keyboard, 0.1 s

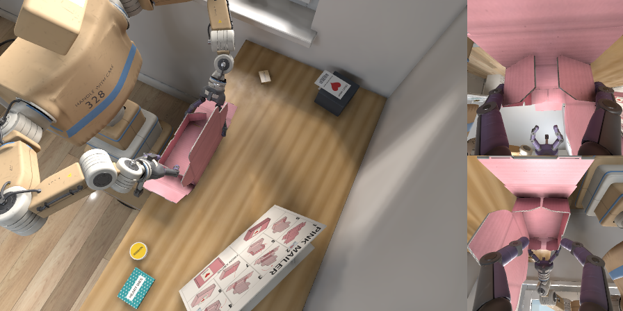R -205 999 356, 25 86 45, -88 1 48, 53, tips 0 -35 146, 0 34 147. L -104 1112 543, -33 66 -67, 89 0 -45, 126, tips 0 85 140, 0 -72 146. Base. Camera 1152, 1 93 36, 100 -1 0

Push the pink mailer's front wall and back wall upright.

R> a17 f2 s15 i4 e2 l2 L> x1
